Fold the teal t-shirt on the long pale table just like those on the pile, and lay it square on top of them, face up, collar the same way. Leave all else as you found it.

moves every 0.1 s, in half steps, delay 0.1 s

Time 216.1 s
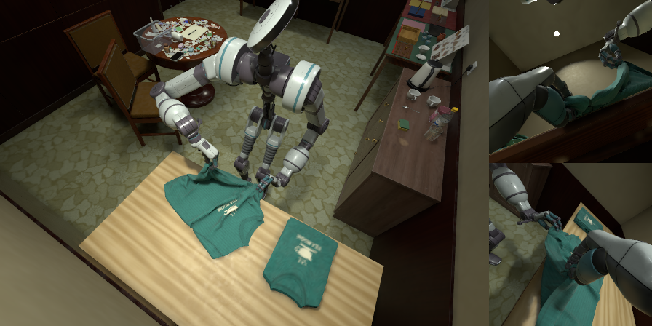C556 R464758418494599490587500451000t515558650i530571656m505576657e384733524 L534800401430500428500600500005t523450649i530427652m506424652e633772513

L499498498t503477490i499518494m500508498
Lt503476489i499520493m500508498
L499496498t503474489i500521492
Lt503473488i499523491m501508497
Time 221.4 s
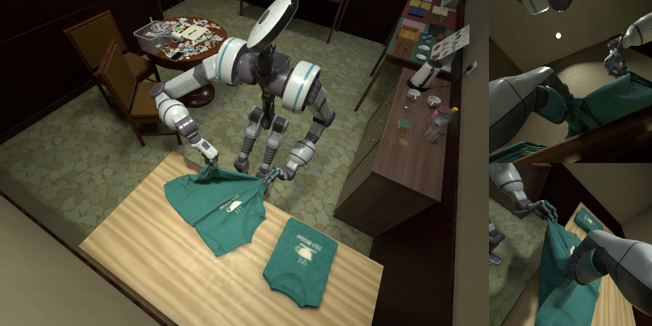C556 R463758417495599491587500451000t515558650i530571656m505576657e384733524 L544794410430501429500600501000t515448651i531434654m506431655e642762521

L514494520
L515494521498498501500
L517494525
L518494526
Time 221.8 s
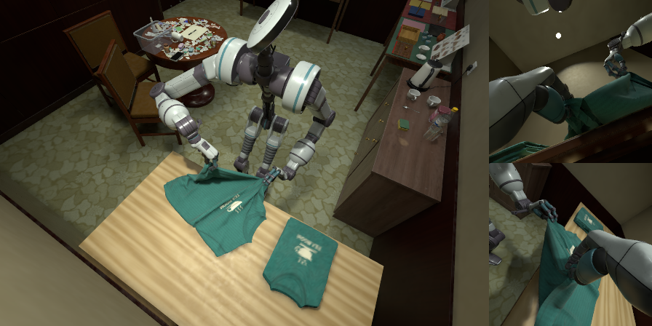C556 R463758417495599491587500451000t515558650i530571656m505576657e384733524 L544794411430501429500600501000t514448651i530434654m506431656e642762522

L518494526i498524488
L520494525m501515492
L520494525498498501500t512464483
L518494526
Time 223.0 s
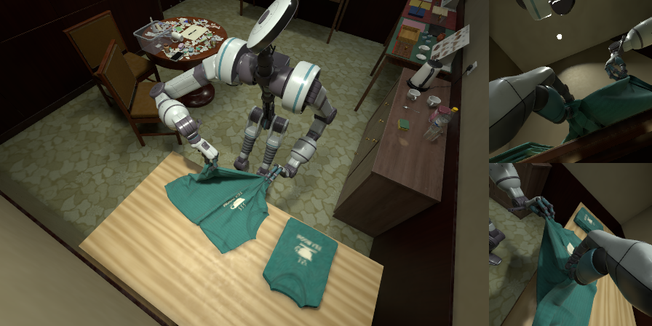C556 R463758417495599491587500451000t515558650i530571656m505576657e384733524 L547793415430500428500600501000t514452653i530438653m504434655e644759525

hold
Li499521489
Lm503513493
Li499521489
Lt513457480
hold
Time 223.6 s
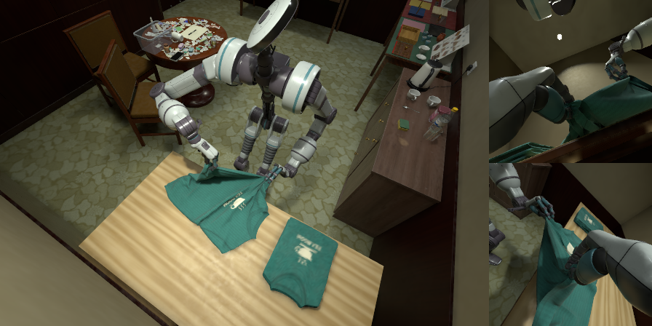C556 R463758417495599491587500451000t515558650i530571656m505576657e384733524 L547793415430500428500600501000t513453653i530439653m505434655e644759525

L516496523498498501500m501514492
hold
R503498505 L516496523
R506498505 L520496525
R507500507 L522498529
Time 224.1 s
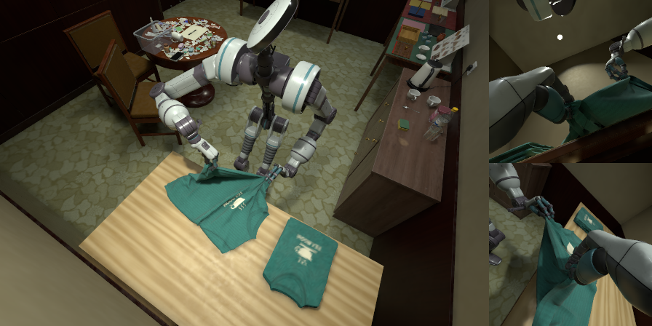C556 R463758417495599491587500451000t515558650i530571656m505576657e384733523 L548793415430500428499600500000t513454653i530439653m504434655e644759525

R510500508 L523500530
R510500508 L524500532
R510498508 L524500532
R510500508 L525500534
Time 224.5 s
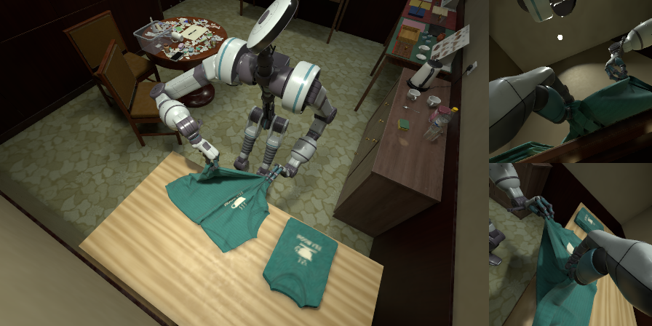C556 R465759417495599491587500451000t515558650i530571656m505576657e384734523 L549794416430500428499600500000t513454653i530439653m504434655e644758526

R510500508 L525500534
R510500508 L526500535
R510498508500500500500 L526500535
R512500507 L526502535497498499500
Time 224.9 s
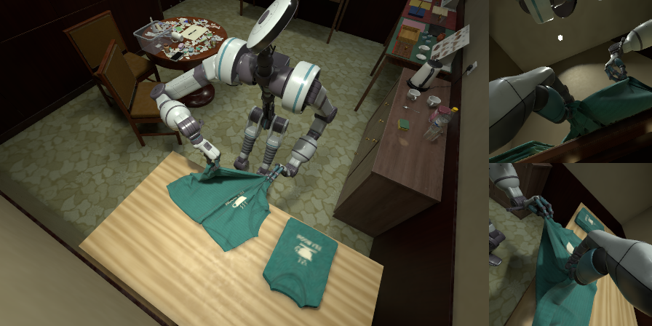C556 R466760418495599491587500451000t515558650i530571656m505576657e384734523 L550795418430500428499600500000t513453653i530439653m504434655e645757526

R512500507 L526502535
R510500508 L526500535
R508498509 L526500535
L524500532
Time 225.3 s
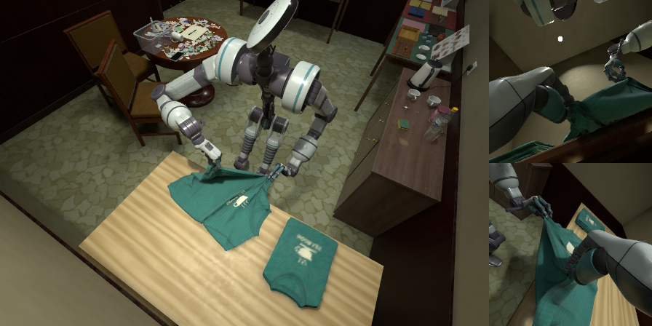C556 R468760418495599491587500451000t515558650i530571656m505576657e385735522 L552795419431499428500600499000t514452653i530439653m504434655e645757527

R505496507 L520500530500500500500i498522489
R503496505
hold
hold
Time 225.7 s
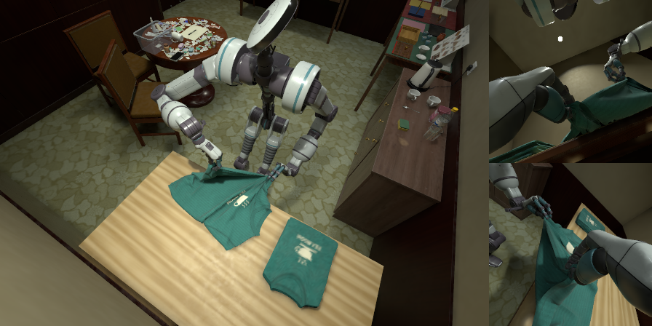C556 R468761418495599491587500451000t515558650i530571656m505576657e385735522 L552796420431499428500600499000t514452653i531439654m504434655e645756527

hold
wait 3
R501506504
R498518501
R499532498
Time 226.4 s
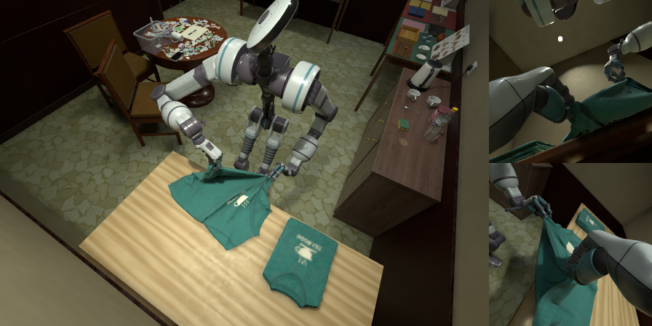C556 R468761418495599491587500451000t515558650i530571656m505576657e385736523 L552796420431499428500600499000t514452653i531439654m504434655e645756527

R497540495
R495548496
R494550495
R495550493
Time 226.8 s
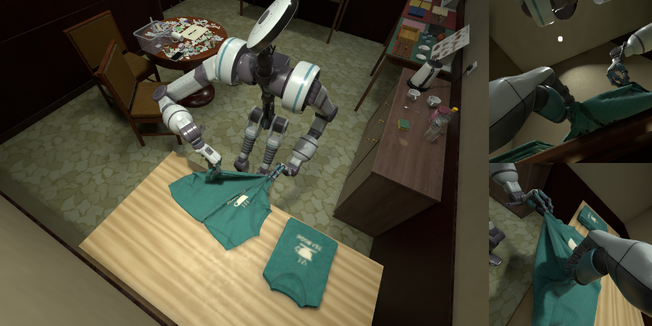C556 R467769417495599491587500451000t515558650i530571656m505576657e387738524 L552796420431499428500600499000t514452653i531439654m504434655e645756527

R495550493
R494550492
R494550495
R494550495
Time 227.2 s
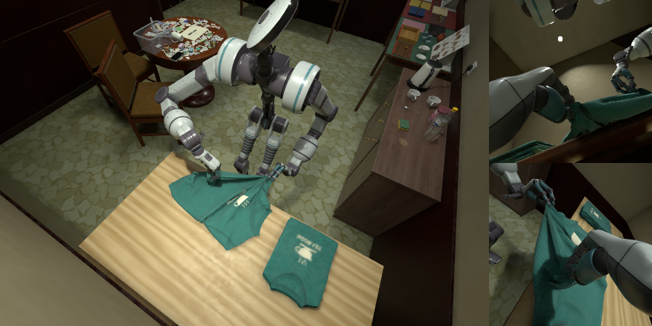C556 R465780414495599491587500451000t515558650i530571656m505576657e389741526 L552796420431499428500600499000t514452653i531440654m504434655e645756527

R494546495
R497536495
R499524498t510528486i499472487m501480490
R499512503t509515493i499483492m501488493
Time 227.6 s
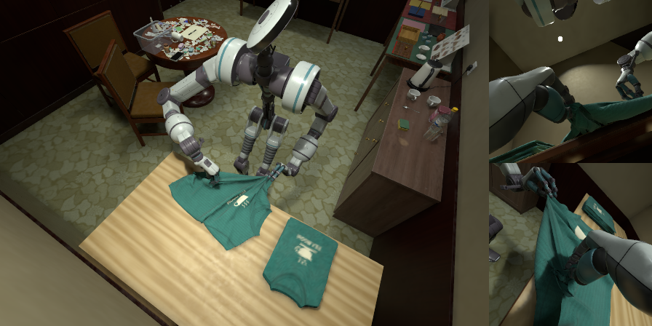C556 R464790412495600491587500451000t515558650i530571656m505576657e391744526 L552796420431499428500600499000t514452653i531440654m504434655e645756527

Rt507489501i500504498m501503496
Rt506470504i500519500m501514498
Rt507467504i500521500m500516499
Rt503473502i500520500m500513500
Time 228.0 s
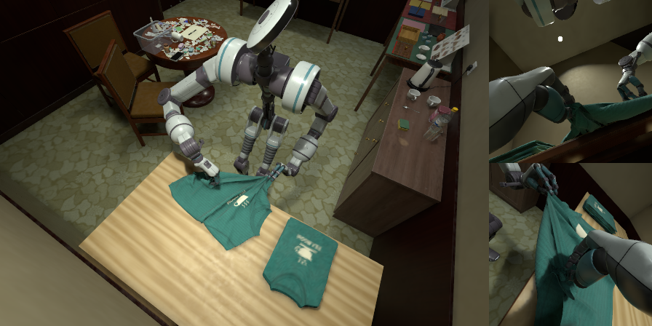C556 R463792412495599491587500451010t520547651i530576654m506579654e391745527 L552796420431499428500600499000t514452653i531440654m504434655e645756527

Rt500490500i500512499m500504500
Rt499499500i500502500 L518498526
Ri500496500m500499500
hold
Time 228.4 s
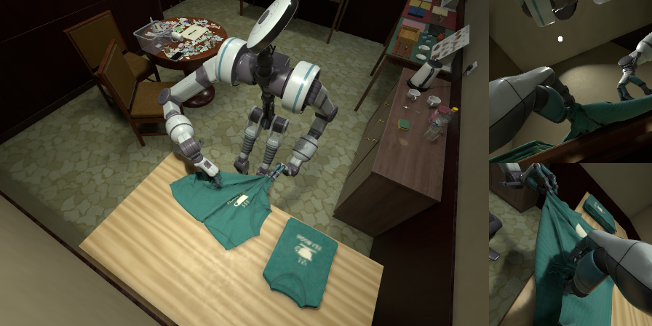C556 R463792412495599491587500451050t522523653i530596654m506591655e391745527 L552796420430499428500600499000t513452653i531440654m504434655e645756527

hold
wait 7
R503496505
R508490504
R511480505
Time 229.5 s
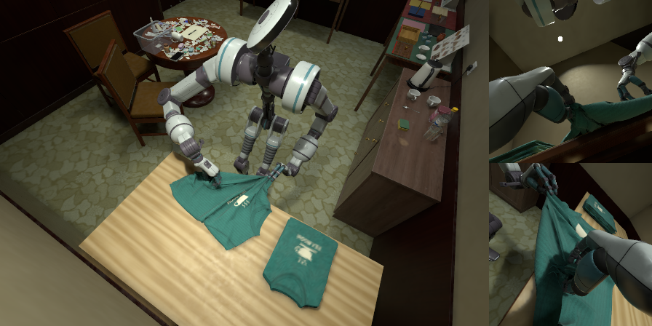C556 R463792412495599491587500451046t521525653i530591654m506591655e391745527 L552796420430499428500600499000t513452653i531440654m504434655e645756527

R516466506
R522456507
R527446508
R532440507
